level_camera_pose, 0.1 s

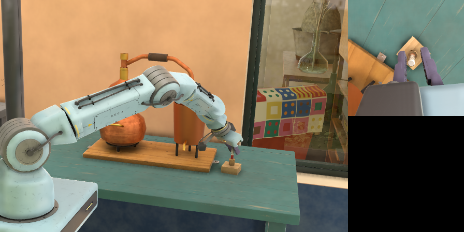R 237 585 1693, 48 82 31, 54 0 -84, 24. Camera 669, 1 27 96, 100 -5 0
R559646673548582531554500416024

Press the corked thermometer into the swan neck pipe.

R560651673548582531554500416024
